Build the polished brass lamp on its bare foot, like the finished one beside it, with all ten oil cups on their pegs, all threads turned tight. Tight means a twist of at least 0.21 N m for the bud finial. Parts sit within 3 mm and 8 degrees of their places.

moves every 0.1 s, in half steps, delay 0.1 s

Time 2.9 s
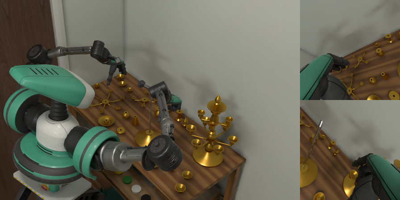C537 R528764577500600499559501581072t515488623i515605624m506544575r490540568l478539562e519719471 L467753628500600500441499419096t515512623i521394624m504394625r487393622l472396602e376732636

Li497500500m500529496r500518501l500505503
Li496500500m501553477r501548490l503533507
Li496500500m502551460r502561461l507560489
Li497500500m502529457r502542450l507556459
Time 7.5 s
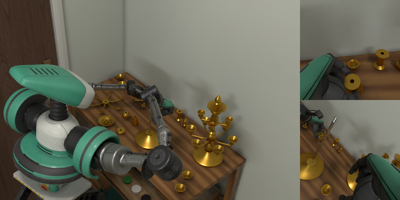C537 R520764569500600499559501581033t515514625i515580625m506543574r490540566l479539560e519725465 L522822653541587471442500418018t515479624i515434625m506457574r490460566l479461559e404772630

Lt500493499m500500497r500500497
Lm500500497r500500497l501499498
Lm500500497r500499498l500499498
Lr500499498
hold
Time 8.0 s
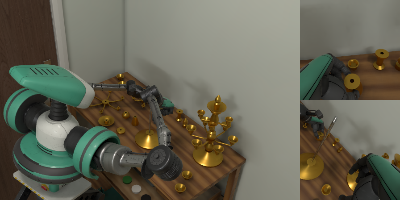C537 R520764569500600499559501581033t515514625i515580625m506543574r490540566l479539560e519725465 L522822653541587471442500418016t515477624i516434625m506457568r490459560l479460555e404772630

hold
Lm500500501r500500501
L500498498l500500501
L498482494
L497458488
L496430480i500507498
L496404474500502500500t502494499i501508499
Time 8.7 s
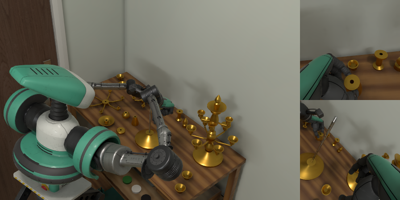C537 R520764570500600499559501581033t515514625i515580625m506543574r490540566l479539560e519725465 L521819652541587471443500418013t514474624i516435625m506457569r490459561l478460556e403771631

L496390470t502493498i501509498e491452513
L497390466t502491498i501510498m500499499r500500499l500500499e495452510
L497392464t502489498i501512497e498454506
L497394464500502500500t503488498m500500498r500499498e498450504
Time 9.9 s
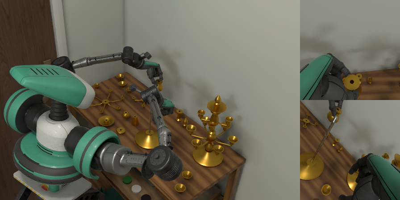C537 R520764569500600499559501581033t515514625i515580625m506543574r490540566l479539560e519725465 L518758630540587471442500419012t514473624i515437625m507455565r490458558l478459552e403744632

L477414440e503458488
L475430438500498500500m500500499r500499499l500499499e503462488
L478448448e497470492
L483470461e500480494
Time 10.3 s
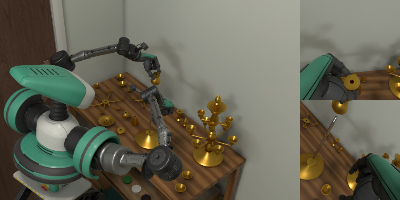C537 R520764569500600499559501581033t515514625i515580625m506543574r490540566l479539560e519725465 L514741618541587471442500418012t515473624i515437625m507455564r490457557l478459552e403735630

L490488479e498492498
hold
L498496500
hold
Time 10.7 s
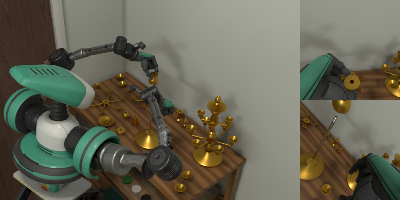C537 R520764569500600499559501581033t515514625i515580625m506543574r490540566l479539560e519725465 L512737612541587472443500418012t515473624i515437625m507455563r490457556l478458551e403732629

hold
hold
L498494500
hold
hold
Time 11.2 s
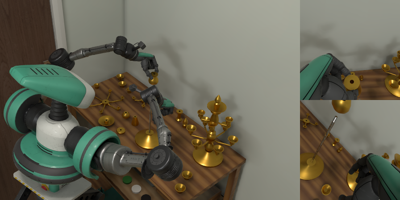C537 R520764569500600499559501581033t515514625i515580625m506543574r490540566l479539560e519725465 L512737612541587471443500418012t515473624i515437625m507455563r490457556l478458551e403732629

hold
L496496496
L495496492498500498500
L493496489
L493496489498500496500
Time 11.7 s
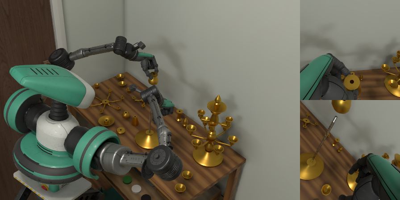C537 R520764569500600499559501581033t515514625i515580625m506543574r490540566l479539560e519725465 L511737612541586471443500418012t515473624i515437625m507455563r490457556l478458551e403732629

L495496488
L495496488498500498500
L495496488498500498500
L495496490498500496500
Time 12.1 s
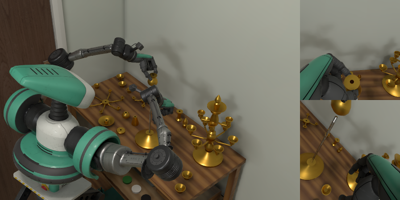C537 R520764569500600499559501581033t515514625i515580625m506543574r490540566l479539560e519725465 L511737609543585470443500418012t515473624i515437625m507455563r490457556l478458551e402733630

L493496487
L493498487498500496500
L495498488
L495498490498500498500
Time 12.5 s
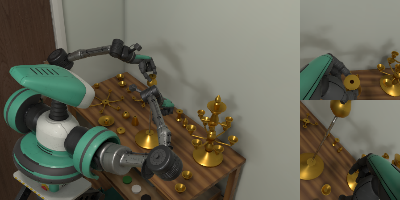C537 R520764569500600499559501581033t515514625i515580625m506543574r490540566l479539560e519725465 L510737607545584469443501418012t515473624i515437625m507455563r490457556l478458551e401734631

L496502496
L498506500
L500510500t504481495i503518494
L498508500
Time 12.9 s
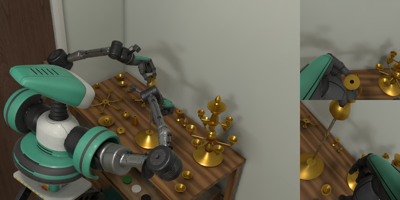C537 R520764569500600499559501581033t515514625i515580625m506543574r490540566l479539560e519725465 L509738606546583469443501418012t515473624i515437625m507455563r490457556l478458551e401735631

L498508500
L498508500
L498510500
L498508500
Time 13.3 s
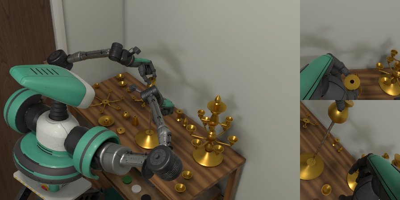C537 R520764569500600499559501581033t515514625i515580625m506543574r490540566l479539560e519725465 L509741606546583469443501418012t515473624i515437625m507455563r490457556l478458551e400736632

L498508498
L498508498
hold
L498500500
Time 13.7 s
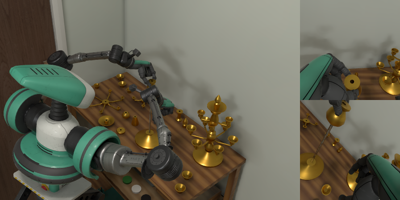C537 R520764569500600499559501581033t515514625i515580625m506543574r490540566l479539560e519725465 L509743606546583469443501418012t515473624i515437625m507455563r490457556l478458551e400737632

hold
hold
L498516500
L498538500e491516507
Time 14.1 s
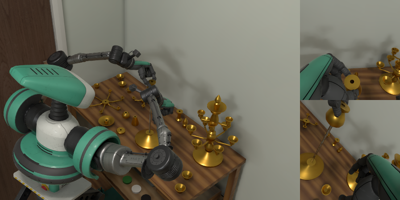C537 R520764569500600499559501581033t515514625i515580625m506543574r490540566l479539560e519725465 L509744606546583469443501418012t515473624i515437625m507455563r490457556l478458551e400738632

L498566500e487528511
L500580500e487534511
L500590500e487542511
L498592500e485542511
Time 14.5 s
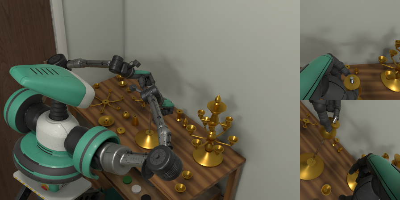C537 R520764569500600499559501581033t515514625i515580625m506543574r490540566l479539560e519725465 L509758606546583468443501418012t515473624i515437625m507455563r490457556l478458551e398743634

L498596500e487544509
L498594500e489544507
L498592502t502480494e492546503
L498592500e494546502
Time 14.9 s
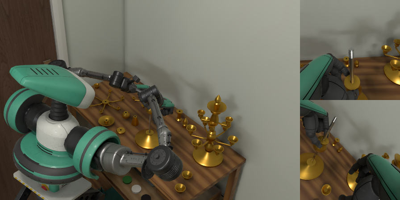C537 R520764569500600499559501581033t515514625i515580625m506543574r490540566l479539560e519725465 L509779606546583468443501418012t516473624i515437625m507455563r490457556l478458551e396752636

L498592500e494544500
L498594502e494544500
L500582502e496540498
L498570502e498534496
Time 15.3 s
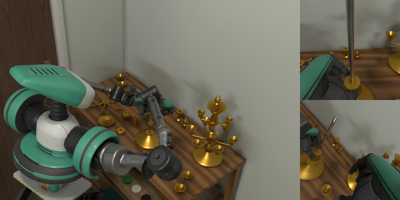C537 R520764569500600499559501581033t515514625i515580625m506543574r490540566l479539560e519725465 L509798606546583468442501418012t515473624i515437625m507455563r490457556l478458551e394762636

L498550500e498524496
L500532500t502485496i502514496e498514498
L500514500t501495499i501505499
L500502500500498500500t500501500i500499500
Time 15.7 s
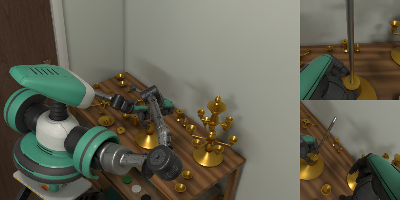C537 R520764569500600499559501581033t515514625i515580625m506543574r490540566l479539560e519725465 L509808606546583468442501418012t515473624i515437625m507455563r490457556l478458551e394767635

Lt500501500i500499500
L500500500500500500500t500501500i500498500
Lt500501500i500498500
Lt500505500i500493500m500500502r500501501l500501501
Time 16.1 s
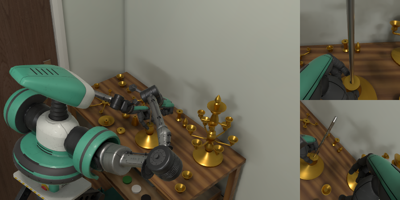C537 R520764569500600499559501581033t515514625i515580625m506543574r490540566l479539560e519725465 L509808606546583469443501418016t515476624i515435625m507455563r490457556l478458551e394767635

Lt501511500i500488500m500501505r500500503l500500503
Lt501509500m500500506r500501504l500501504
Lt500504500m500500506r500501503l501503504
Lm500500505r500503504l501502505
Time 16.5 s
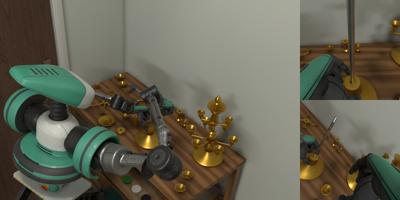C537 R520764569500600499559501581033t515514625i515580625m506543574r490540566l479539560e519725465 L509808606546583468443501418031t515485624i515423625m507456569r490458560l478459554e394767635

Li500499500m500501504r500502504
R494498502500498502500 Lr500502503
R484492505501492508500e496494500 Lr500500502l501500501
R467482507503486518500e492486499 Lm500500501r500500502
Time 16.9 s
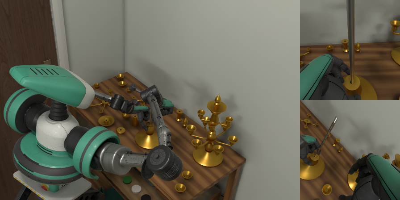C537 R519764570499600499558501581033t515514625i515580625m506543574r490540566l479539560e519725465 L509808606546583468443501418031t515485624i515422625m507457573r490461564l478461559e394767635

R453470512504480526500e488480499 Ll500500501
R442456517510476531500e486476501
R438444523515474533500e484476499
R440432523520476532500e484476499
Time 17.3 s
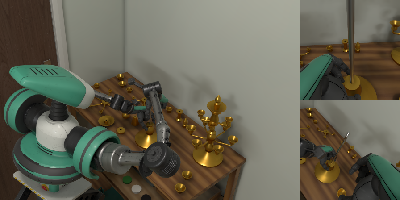C537 R508757573480598503545507589033t515514625i515580625m506543574r490540566l479539560e517721465 L509808606546583468443501418031t515485624i515422625m507457574r490460566l478461560e394768635

R446434522520480530500e486480499
R458440519518484524500e488484499
R473458512513490515500e492490499
R488480505507496509500e496498498
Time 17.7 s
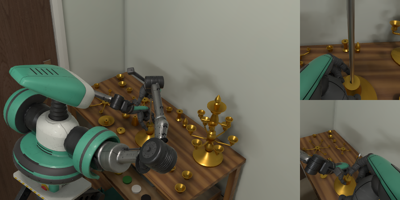C537 R498744578462592511532501595033t515514625i515580625m506543574r490540566l479539560e514716465 L509808606546583468443501418031t515485624i515422625m507457574r490460566l478461560e394767635

R496494502
hold
hold
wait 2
R504496498502502500500
